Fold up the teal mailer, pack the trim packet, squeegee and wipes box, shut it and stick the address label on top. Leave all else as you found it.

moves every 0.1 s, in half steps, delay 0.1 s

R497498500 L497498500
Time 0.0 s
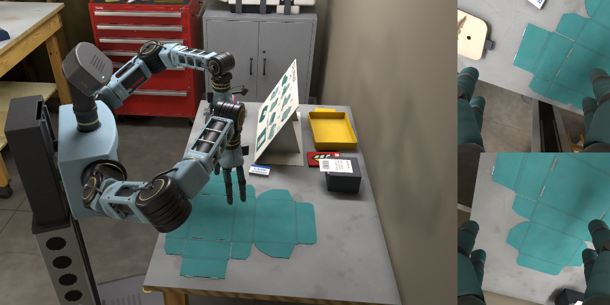C535 R497695494500600500471500596112t519434631i519566631m481566631r481434631e461654427 L491698579500600500529500404112t519566631i519434631m481434631r481566631e430655624

R497494500 L497496500
R497486500e502486501 L497486500e501488498
R497470500e502470501 L497470500e501472498
R497454500e502454501 L497454500e501456498
R497440500e502444504 L497438500e501446498
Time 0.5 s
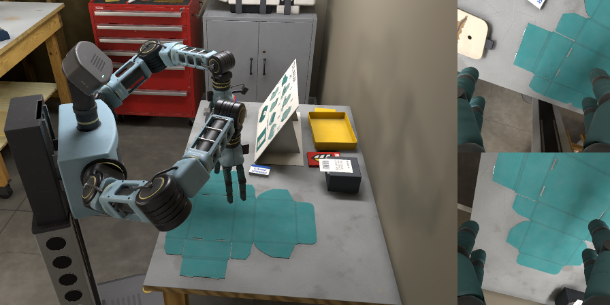C535 R497693494500600500471500596112t519434631i519566631m481566631r481434631e461652427 L491696579500600500529500404112t519566631i519434631m481434631r481566631e430653624

R497432500e502440504 L497432500e502442497
R497432500e502440504 L497432500e502440497
R497436500e502440504 L497438500e501442498
R497440500e502442501 L497440500e501442498
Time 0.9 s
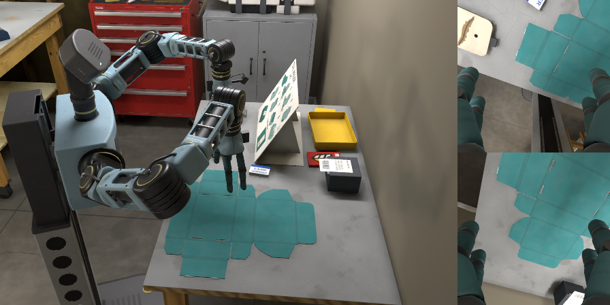C535 R497683494500600500471500596112t519434631i519566631m481566631r481434631e461643428 L491686579500600500529500404112t519566631i519434631m481434631r481566631e430644624

R497442500e502442501 L497442500e501442498
R497440500e502442501 L497440500e501442498
R497442500e502442501 L497442500e501444498
R497442500e502442501 L497442500e501444498
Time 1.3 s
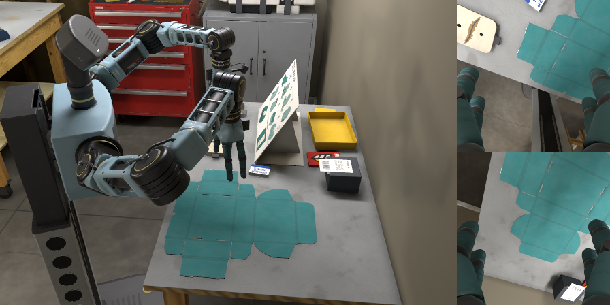C535 R497674494500600500471500596112t519434631i519566631m481566631r481434631e461634428 L491676579500600500529500404112t519566631i519434631m481434631r481566631e430635624

R497442500e502442501 L497444500e503444500
R497442500e503440502 L497442500e503442500
R497446500e502442501 L497446500e502444501
R497456500e503448500 L497456500e502450501
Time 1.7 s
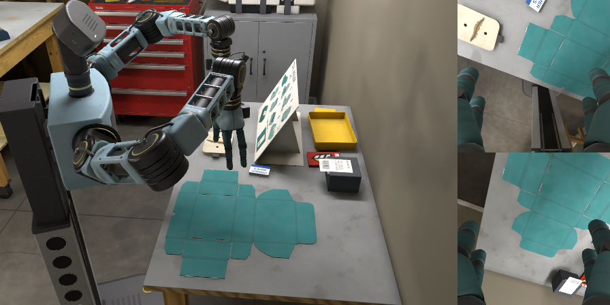C535 R497665494500600500471500596112t519434631i519566631m481566631r481434631e461625428 L491667579500600500529500404112t519566631i519434631m481434631r481566631e430626624

R497472500e502464501 L499472502e502466501
hold
hold
hold
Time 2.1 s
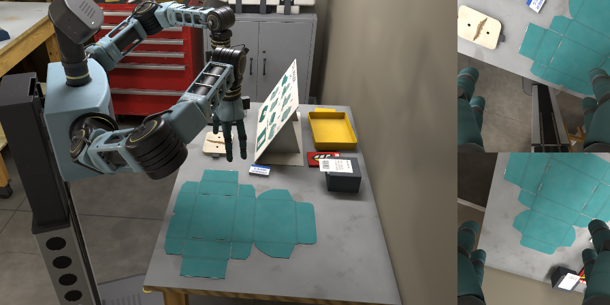C535 R497659494500600500471500596112t519434631i519566631m481566631r481434631e461618427 L491662579500600500529500404112t519566631i519434631m481434631r481566631e430619624

hold
hold
B499501498
B495505490
L494498501 B489512476
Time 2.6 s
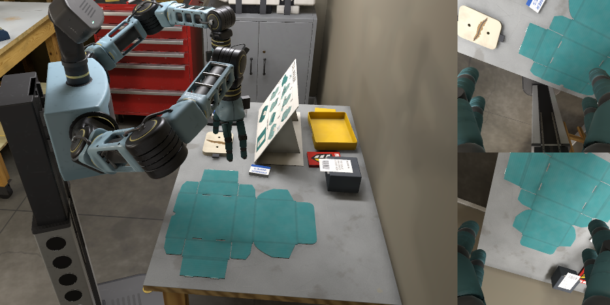C535 R497659494500600500472500596112t519434631i519566631m481566631r481434631e461618427 L491662579500600500529500404112t519566631i519434631m481434631r481566631e430619624

B482520460
B476528447
R489494505 B472533437
B469537430
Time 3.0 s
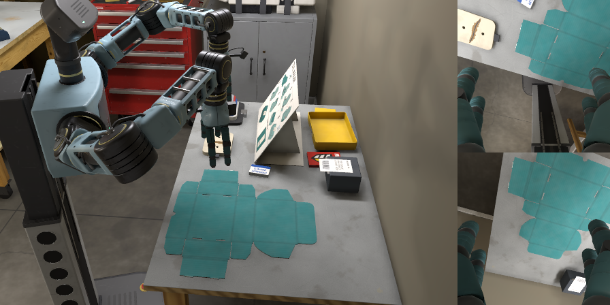C535 R485659487500600500482500598112t519434631i519566631m481566631r481434631e442618425 L488662573500600500518500402112t519566631i519434631m481434631r481566631e431619624

B468538427
B468538427
B470536430
B472533437
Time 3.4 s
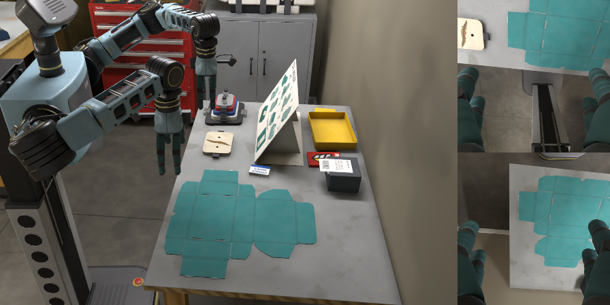C535 R458659479500600500503500600112t519434631i519566631m481566631r481434631e404618427 L479662562500600500497500400112t519566631i519434631m481434631r481566631e435619624

B477527448
B482520461
B489513475
hold
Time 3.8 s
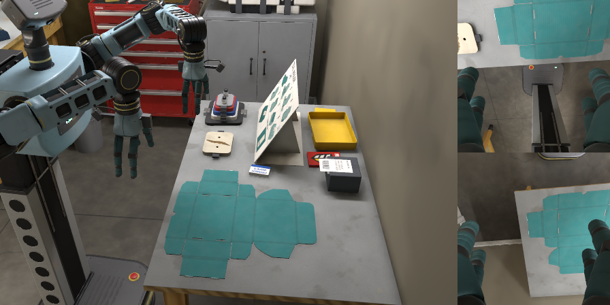C535 R437659477500600500519500598112t519434631i519566631m481566631r481434631e376618434 L471661556500600500481500402112t519566631i519434631m481434631r481566631e438619623

hold
hold
hold
hold
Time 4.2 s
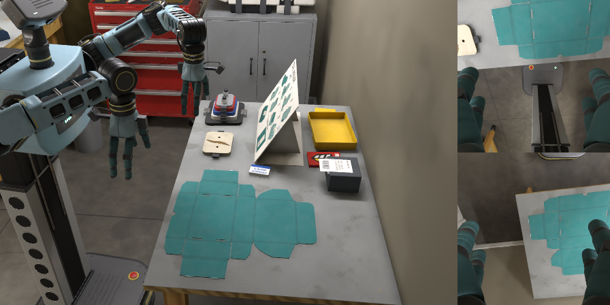C535 R436659476500600500520500598112t519434631i519566631m481566631r481434631e373618435 L472662554500600500480500402112t519566631i519434631m481434631r481566631e438619623

hold
hold
hold
hold
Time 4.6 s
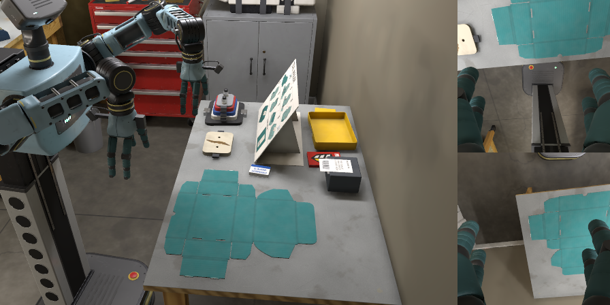C535 R435659476500600500520500598112t519434631i519566631m481566631r481434631e372618435 L471662555500600500480500402112t519566631i519434631m481434631r481566631e438619623

hold
hold
hold
hold
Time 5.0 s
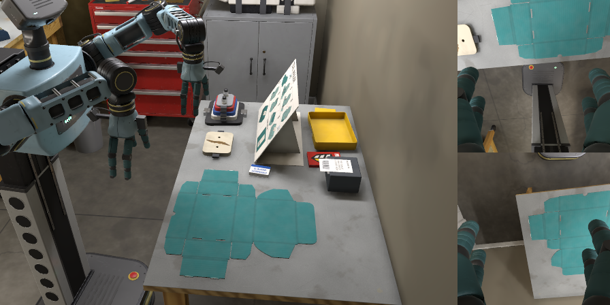C535 R435659476500600500520500598112t519434631i519566631m481566631r481434631e373618435 L471662554500600500480500402112t519566631i519434631m481434631r481566631e438619623

hold
L497500500499500502500
L491504491494496505500
L479508478485488511500e502506504
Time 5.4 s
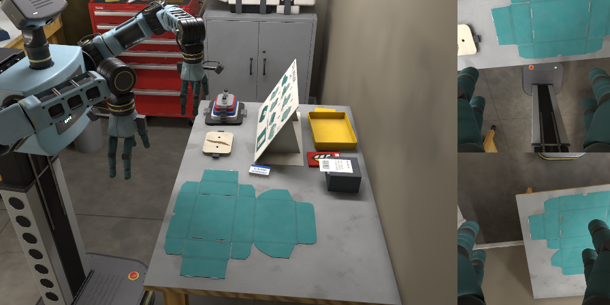C535 R435659476500600500520500598112t519434631i519566631m481566631r481434631e373618435 L471662554500600500480500402112t519566631i519434631m481434631r481566631e438619623

L466512458472476522500e503512510
L451512438458464534500e502514514
L438506418446448550500e503520520
L428492401439432567500e504526525
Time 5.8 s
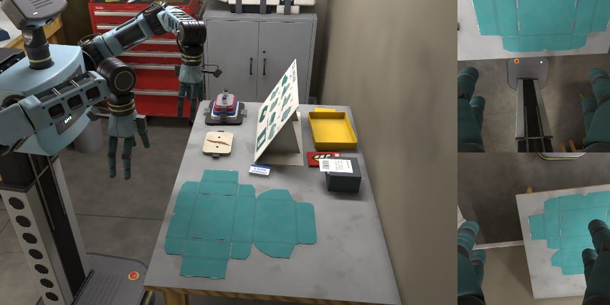C535 R435659476500600500520500598112t519434631i519566631m481566631r481434631e373618435 L467663548491599487490487401112t519566631i519434631m481434631r481566631e439620624

L429468390434416588500e506532529
L440442382432400611500e505536534
L466414387436386636500e503540537
L506394400442374663500e501542540
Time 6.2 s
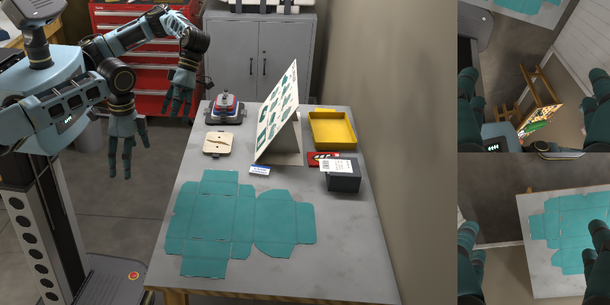C535 R435659476500600500520500598112t519434631i519566631m481566631r481434631e373618435 L455660531467578447541461417112t519566631i519434631m481434631r481566631e439624628

L558388426448366687500e498550548
L617404458454364711500e496550546
L669444502459364730500
L710506548462364744500
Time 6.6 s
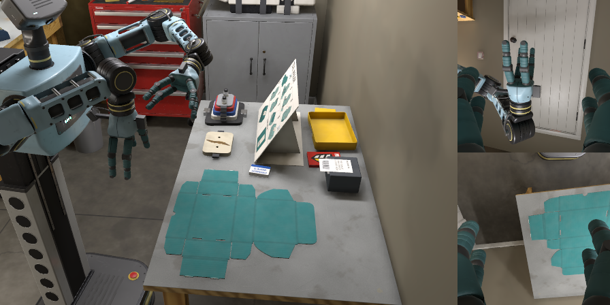C535 R435659476500600500520500598112t519434631i519566631m481566631r481434631e373618435 L460642515473523406596516476112t519566631i519434631m481434631r481566631e439630635

L728576598460364750500
L721642648459360747500
L688696693458358739500e476546554
L637726727462358727500e468542558
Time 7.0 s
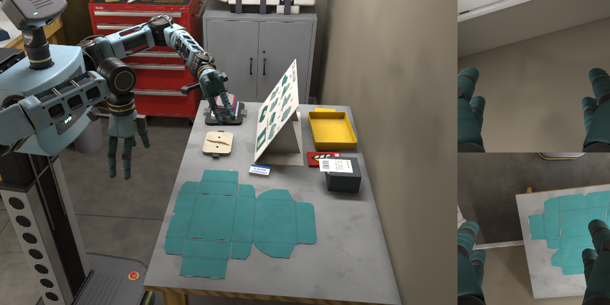C535 R435659476500600500520500598112t519434631i519566631m481566631r481434631e373618435 L496647526535506407507599508112t519566631i519434631m481434631r481566631e437637643

L573736743465360712500
L508722738468368697500
L454696716471378679500
L415656685473392663500
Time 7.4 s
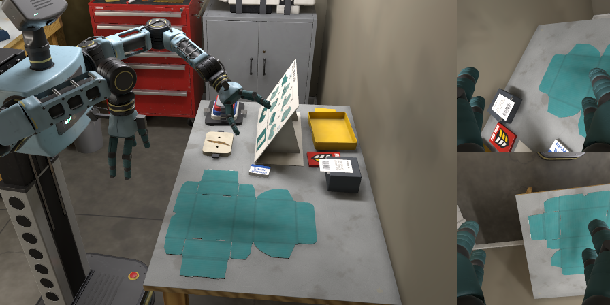C535 R435659476500600500520500598112t519434631i519566631m481566631r481434631e372619435 L514683562560554442420543457112t519566631i519434631m481434631r481566631e431644652

L390616648476406648500
L384578616478422630500
L387548584481438612500
L404524561483452591500
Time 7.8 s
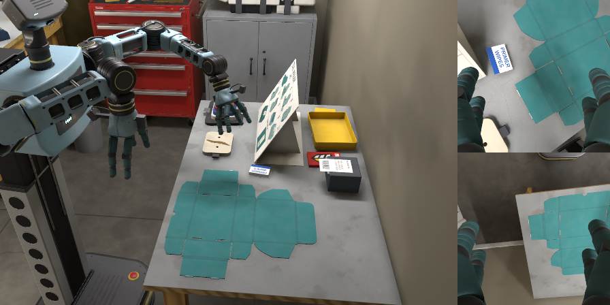C535 R435659477500600500520500598112t519434631i519566631m481566631r481434631e373619435 L500706589527586456450473417112t519566631i519434631m481434631r481566631e425648659

L422510543486466571500
L444502526489478549500
L467500515493488530500
L483498507
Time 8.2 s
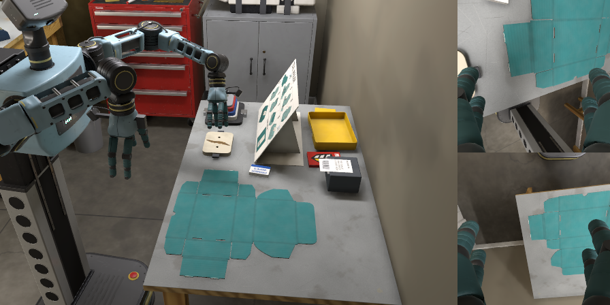C535 R435659477500600500520500598112t519434631i519566631m481566631r481434631e373619435 L486709597499587451486452414112t519566631i519434631m481434631r481566631e421649662

hold
L496498499
hold
hold
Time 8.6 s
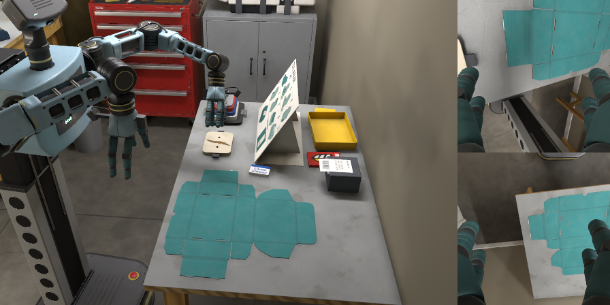C535 R435659477500600500520500598112t519434631i519566631m481566631r481434631e373619435 L484709598495586450491450414112t519566631i519434631m481434631r481566631e421649663

hold
hold
hold
L496498499
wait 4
R499500502
R502504511504498501500
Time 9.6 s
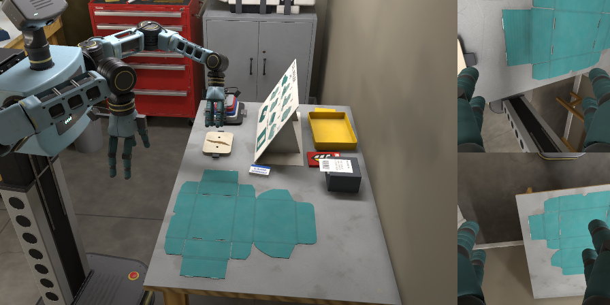C535 R435659477500600500520500598112t519434631i519566631m481566631r481434631e373619435 L484709598495586450491450414112t519566631i519434631m481434631r481566631e421649663

R508510530513494499500e512494504
R515518555523490499500e519492508
R522526582534486500500e528490513
R529532607544484500500e537494517
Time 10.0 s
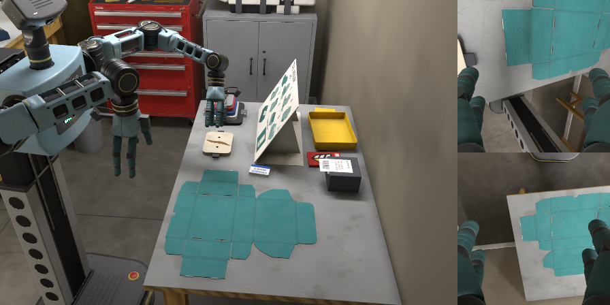C535 R437661482500600507517493598112t519434631i519566631m481566631r481434631e374618435 L484709598495586450491450414112t519566631i519434631m481434631r481566631e421649663

R535534632556484498500e546496521
R542532654567486496500e553498526
R552530671574494494500e561500532
R563524679580504491500e566504538
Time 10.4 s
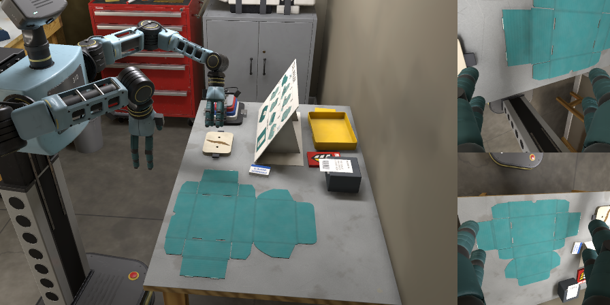C535 R443666504498593536509465593112t519434631i519566631m481566631r481434631e381617439 L484709598495586450491450414112t519566631i519434631m481434631r481566631e421649663

R579522681581516490500e573510543
R598524672581532487500e576518548
R619532653575548485500e580526553
R639546625567564482500e581536556
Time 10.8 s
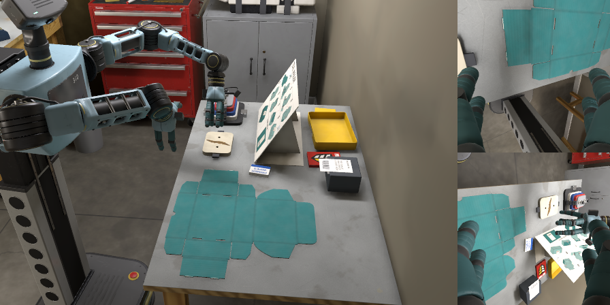C535 R456670533506570571513429569112t519434631i519566631m481566631r481434631e392617446 L484709598495586450491450414112t519566631i519434631m481434631r481566631e421649663

R652566590552574473500e581550556
R647582550530572465500e572566547
R625592509508562459500
R593600481484548461500e543586516
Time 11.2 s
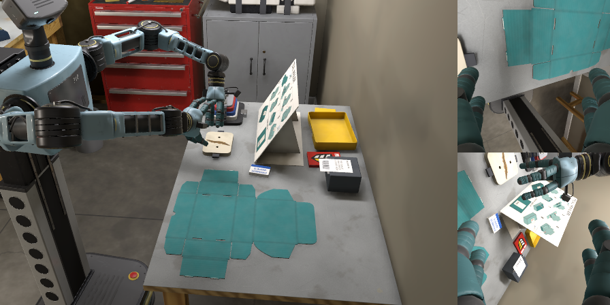C535 R480679548540546579521411541112t519434631i519566631m481566631r481434631e405623455 L484709598495586450491450414112t519566631i519434631m481434631r481566631e421649663

R564608463468536469500e531586508
R538626454452526480500e526582509
R518644449440518494500e520584507
R500648446432510505500e519582514
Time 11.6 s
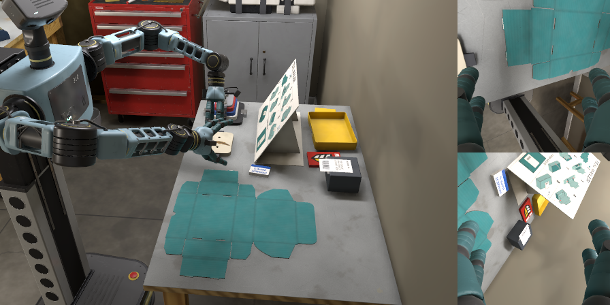C535 R492696543562548562515415551112t519434631i519566631m481566631r481434631e410636457 L484709598495586450491450414112t519566631i519434631m481434631r481566631e421649663

R489644443425502518500e518572520
R482628440420494529500e517560527
R479604438419490537500e524554542
R475576440423484545500e522540545
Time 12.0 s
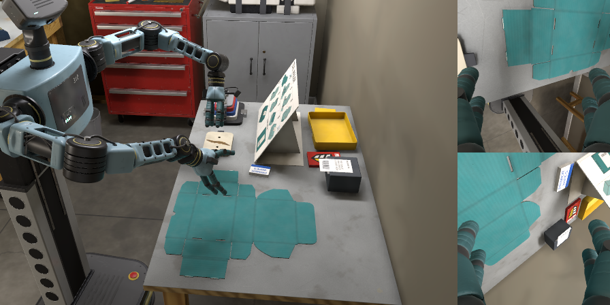C535 R491718533558573536521444580112t519434631i519566631m481566631r481434631e413648459 L484709598495586450491450414112t519566631i519434631m481434631r481566631e421649663

R467548447432482552500e522536551
R459526458445480556500e521524552
R451510469459478557500e518520547
R445500480470476555500e518514547
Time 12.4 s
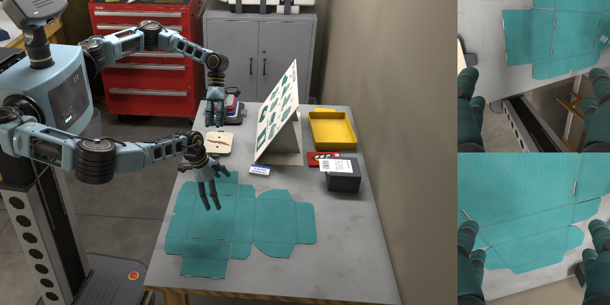C535 R486727525533594510523482596112t519434631i519566631m481566631r481434631e416654466 L484709598495586450491450414112t519566631i519434631m481434631r481566631e421649663

R447494488479478549500e512514538
R453490493488480541500
R464490499493486530500
R477492498496490519500
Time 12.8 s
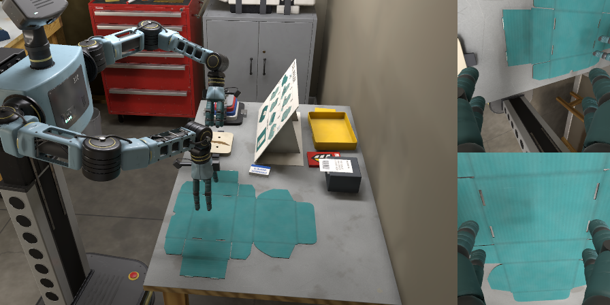C535 R478727523507600501513498599112t519434631i519566631m481566631r481434631e418656471 L484709598495586450491450414112t519566631i519434631m481434631r481566631e421649663

hold
hold
hold
R497498498
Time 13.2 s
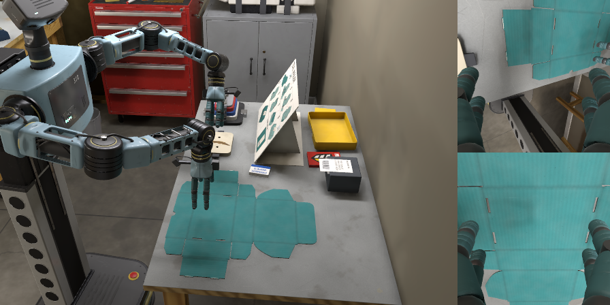C535 R476726523500600500510500600112t519434631i519566631m481566631r481434631e419656473 L484709598495586450491450414112t519566631i519434631m481434631r481566631e420649663

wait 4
R495498496
hold
hold
hold
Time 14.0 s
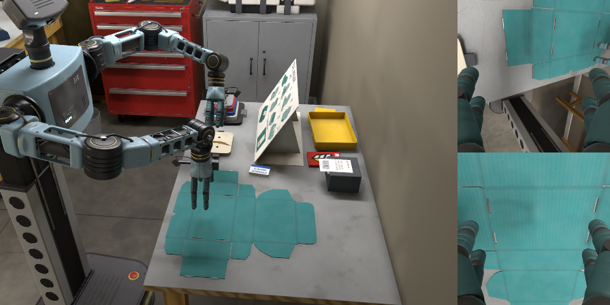C535 R476726523500600500510500600112t519434631i519566631m481566631r481434631e419656473 L484709598495586450491450414112t519566631i519434631m481434631r481566631e421649663

R497506498t500501500i500499500m500499500r500501500 Lt500499500i500501500m500501500r500499500
R497542498t500505500i500495500m500495500r500505500 L501508496493496500500t500495500i500505500m500505500r500495500
R498584496 L505520494487494501500
R499618494t500505500i500495500m500495500r500505500 L507530493483492500500t500495500i500505500m500505500r500495500
R500628493500500500500 L510534493480490500500t500495500i500505500m500505500r500495500
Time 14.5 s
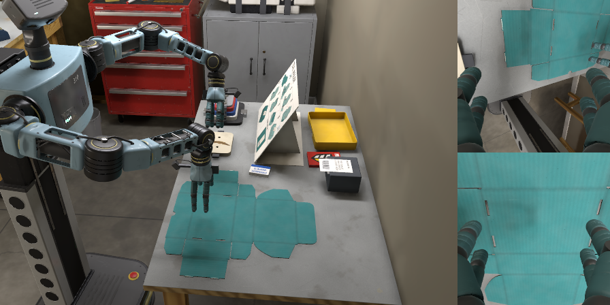C535 R476731522500600500510500599108t519438631i519562631m481562631r481438631e419658474 L484710598495585447493447415108t519562631i519438631m481438631r481562631e420650663

R499608494t500509502i500486503m500486503r500514503 L510534493478490499500t500495500i500505500m500505500r500495500
R498582496t500502500i500498500m500498500r500502500 L509534491478490499500t500495500i500504500m500504500r500496500
R497556498t500509501i500486502m500486502r500514502 L507534493478490499500t500496500i500504500m500504500r500496500
R497542498t500497499i500504499m500504499r500496499 L507534493478490499500t500496500i500504500m500504500r500496500
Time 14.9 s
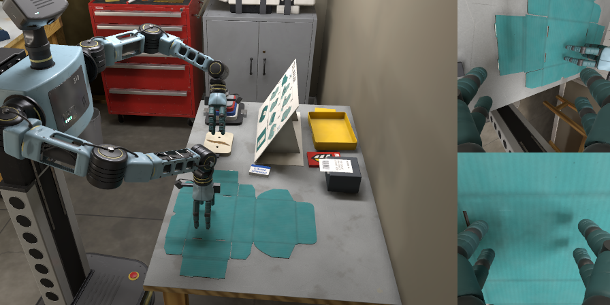C535 R476749522499600500510500599093t519445632i519554633m481554633r481446633e418668479 L486716596498578438497438422097t519556631i519443631m481443631r481557631e420653663

R497528498i500504498m500504498r500496498 L509536491478490499500t500496500i500504500m500504500r500496500
R497520498i500508498m500508498r500492498 L509536491478490499500t500496500i500504500m500504500r500496500
R492520497i500507498m500506498r500492498 L511538491477490501500t500496500i500504500m500504500r500496500
R488518499i500507498m500505498r500493498 L514538491477488501500t500496500i500504500m500504500r500496500e504522491
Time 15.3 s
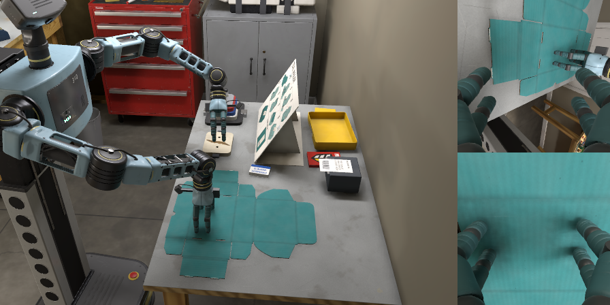C535 R476753522500600500510500600095t519443632i519554632m481556632r481446632e417670480 L488721595502570429500429430088t519551631i519447631m481447631r481553631e421656662

R476518500i500507499m500503499 L513540489480490500500t500495500i500504500m500504500r500496500
R459516502i500507499m500501500r500494499e495498476 L509542484481492499500t500495500i500504500m500504500r500496500
R433514504e490494456 L506546482484494498500t500495500i500504500m500504500r500496500e507542483
R412512505m500498501r500499500e487492443 L502546480484496498500t500495500i500504500m500504500r500496500e504552481
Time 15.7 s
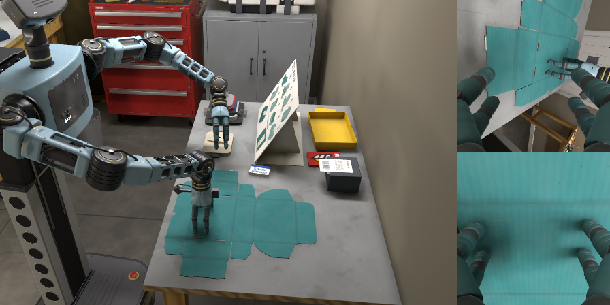C535 R474754522500600500510500600105t518440631i519561630m481560630r481440630e417670479 L490727594505561421504421439078t519546631i519452631m481452631r481548631e422661660

R396512507t501504500i500499500 L501548478484496498500t500495500i500504500m500504500r500496500e505558476
R391510507t501504501i500497502m500495502r500503501 L502548477484496498500t500495500i500504500m500504500r500496500e502560474
R391510507t501508502i500489503m500488503r500510503 L504550478484496498500t500495500i500505500m500504500r500495500e502560470
R391510507t501512503i500482504m500482504r500517504 L504550478484496498500t500495500m500504500e503562465
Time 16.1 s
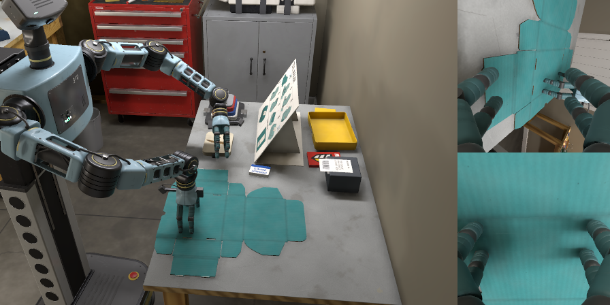C535 R461754523501600500510500600108t518439630i519563630m481562630r481438630e415668470 L491735590507554416505416446068t519540631i519456631m481456631r481544631e423669657

R390510509t501510502i500484503m500485503r500514503 L504550478484496498500t500495500i500505500m500505500r500495500e501562461
R395512508t500507502i500488502m500489502r500510502 L502548477485496497500t500495500i500505500m500505500r500495500e499560460
R419514506t500502500i500494501m500496500r500505500 L500536483490496497500t500495500i500505500m500505500r500495500
Rt500500501i500497501m500499500r500502500 L500520490494498498500t500495500i500505500m500505500r500495500
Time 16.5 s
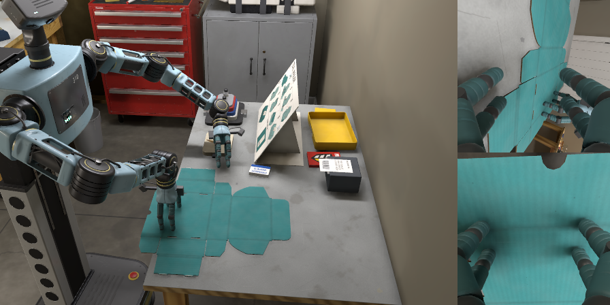C535 R445753525502600500510500599093t518446632i519555632m481553632r481446632e412667463 L492743587509546412505411454057t519534631i519461631m481461631r481539631e423678651

R473516500t501499500i500500501m500501500r500501500 Lt500495500i500505500m500505500r500495500
Rt501498500i500501500m500502500r500499500 Lt500495500i500505500m500505500r500495500
Rr500498500 Lt500495500i500505500m500505500r500495500
Ri500502500m500503500 L497498498t500495500i500505500m500505500r500495500
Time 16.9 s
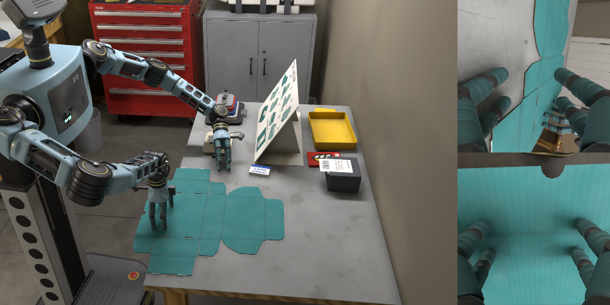C535 R441753525501600500510500599092t518445632i519554632m481553632r481447632e411667461 L492745586510544411505410457046t519528631i519466631m481466631r481534631e423681649

Rt500499500r500498500 Lt500495500i500505500m500505500r500495500
R490514497t500499500 Lt500495500i500505500m500505500r500495500
Ri500502500m500503500r500498500 Lt500495500i500506500m500506500r500494500
R491502496 Lt500494500i500506500m500506500r500494500
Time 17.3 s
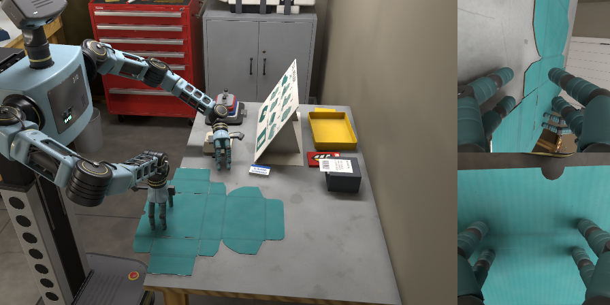C535 R440753525501600500510500600094t519444632i519555632m481554632r481446632e411667461 L492745586510544411505410457034t519522631i519472631m481471631r481528631e423681649

R491482496t500499500 Lt500494500i500506500m500506500r500494500
R515468496 Lt500494500i500506500m500506500r500494500
R559462493499498502500r500499500 L498496499t500494500i500506500m500506500r500494500e497508498
R576478494500496500500t500499499i500502499m500502499r500498499 Lt500494500i500506500m500506500r500494500e495510496
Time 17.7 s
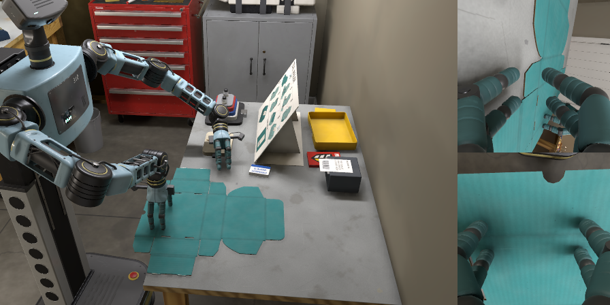C535 R440752525500600500510500599097t519443632i519556632m481556632r481444632e411666461 L492745586510544411505410456021t519515631i519478631m481478631r481522631e422681649

R561506495 Lt500494500i500506500m500506500r500494500
R530526497 Lt500494500i500506500m500506500r500494500
R510534497r500499500 Lt500494500i500506500m500506500r500494500e496510495
R501530498 L496496499i500506500m500506500r500494500
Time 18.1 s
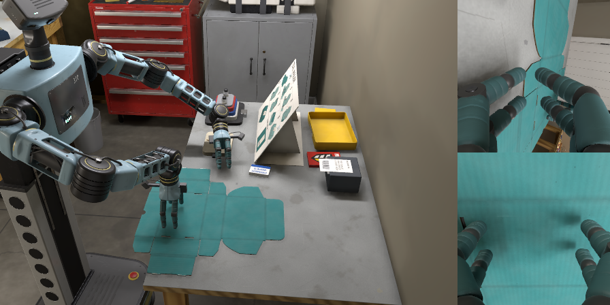C535 R450751524500600500508500600099t519442631i519558631m481558631r481442631e413666464 L492745586510544411505410456007t519508631i519485631m481485631r481515631e422683649

R498522499 Li500506500m500506500r500494500
R494512498 Li500506500m500506500r500494500e496510495
R491512499 Li500506500m500506500r500494500
R481512499 Lt500496498i500507497m500506497r500494497
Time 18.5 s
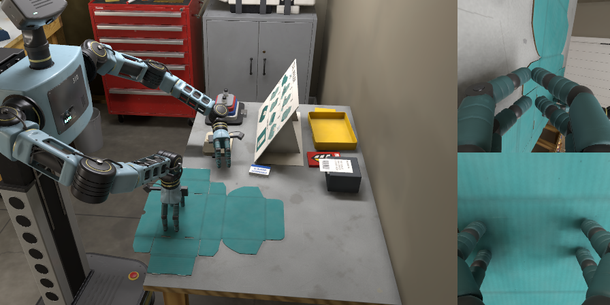C535 R450753525500600500508500600100t518442631i519558631m481558631r481441631e413668465 L492745586510544411504410456000t519504632i519490632m481491631r481508631e421684649

R467512501500502500500 Lt500497498i500506497m500504498r500496498
R449510502t500500501 Li500505497m500503498r500497498
R433510504r500501501 Lt500496498i500506497m500505498r500495498
R436510503500502503500m500500501r500502501 L498496499
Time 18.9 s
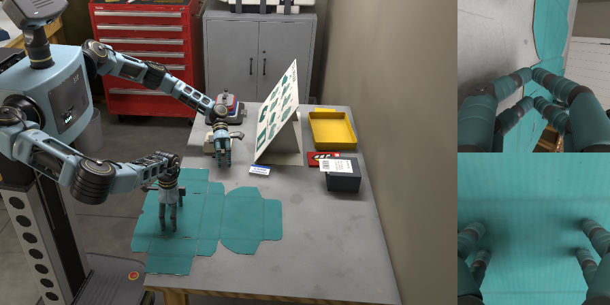C535 R447753525501600500509500600101t518442631i519558631m481558631r481441631e412668464 L492745586510544411505410456000t519505631i519492631m481493631r481506631e421684649

R453510500t501501501i500500501
Lt500497499r500496498
Li500505498m500504498
Rt502501500m500499500
